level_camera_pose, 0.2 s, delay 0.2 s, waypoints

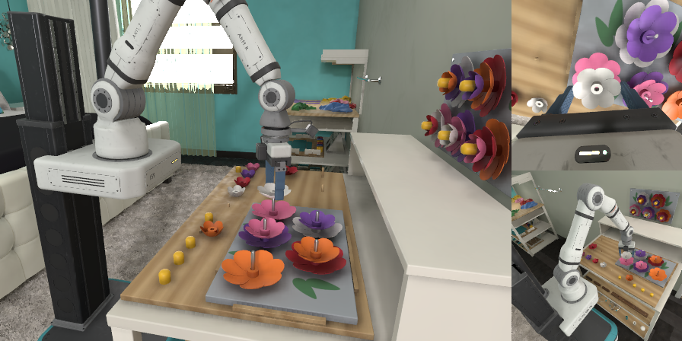R 48 286 724, 0 100 0, 19 0 -98, 84. Base. Camera 1148, 0 32 95, 100 -1 0
R512572431500600500519500402084 B500500500

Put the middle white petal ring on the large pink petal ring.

R512574431500600500519500402076
